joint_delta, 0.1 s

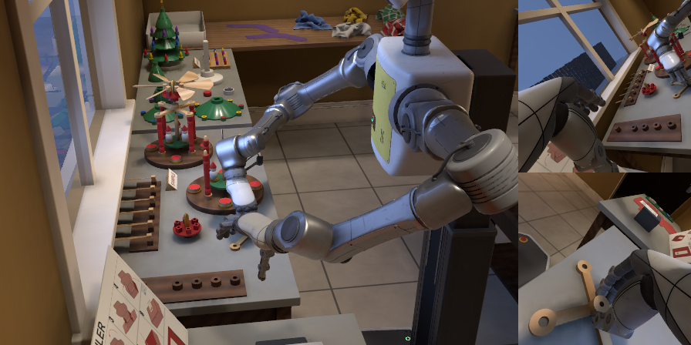R joints 36 45 -58 115 78 -62 -44, 469 -93 28, 0 0 -100, -26 97 0, 20, tips 16 33 134, 26 69 135, 7 68 135, -11 44 69. L joints -4 106 -34 129 32 15 39, 472 352 252, 27 -32 -91, -58 70 -42, 104, tips 9 10 133, 25 -112 135, 6 -113 135, -11 -113 131. Torso joints 776. Base. Camera 468 1440 1015, -2 -89 -47, -100 3 -2

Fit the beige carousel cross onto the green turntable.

R507508507516506493515485t501512497i499493498m499494498r500500497
